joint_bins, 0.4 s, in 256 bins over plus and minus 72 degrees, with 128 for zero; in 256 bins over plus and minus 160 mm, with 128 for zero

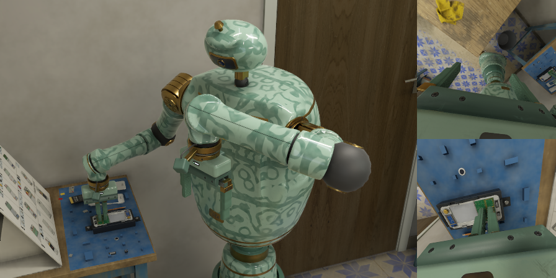R joints -19 38 14 117 78 -115 -19, 271 -423 41, 1 0 -100, 90 -43 1, 7. L joints 125 47 -91 119 -104 121 -148, 365 187 436, 0 -1 -100, 0 -100 1, 110. Torso joints 357. Base. Camera 1017 880 1074, -62 -64 -45, -72 69 -1

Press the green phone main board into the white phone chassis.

126 131 130 133 133 124 134 20 128 129 128 129 128 128 128 255 128 128 128 128
